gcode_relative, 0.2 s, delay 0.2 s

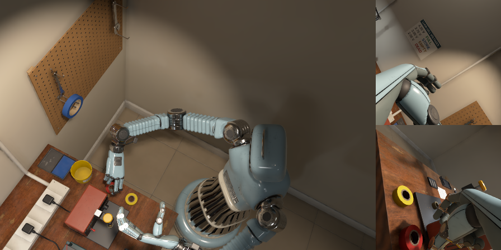R 595 -203 89, 34 -3 -94, 15 99 3, 71, tips 16 45 128, 26 132 127, 6 133 127, -9 63 71, -21 60 62. L 544 28 520, -17 -98 9, -98 18 6, 108, tips 16 -23 126, 25 -155 127, 7 -155 127, -11 -156 122, -28 -156 103. Camera 655 203 1637, -29 -34 -90, -93 32 18

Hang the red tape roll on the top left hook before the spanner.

T1 G91 G1 X4.0 Y8.4 Z-25.6 A0.2 B-0.6 C0.0 S70.5
T2 G91 G1 X0.0 Y0.1 Z0.0
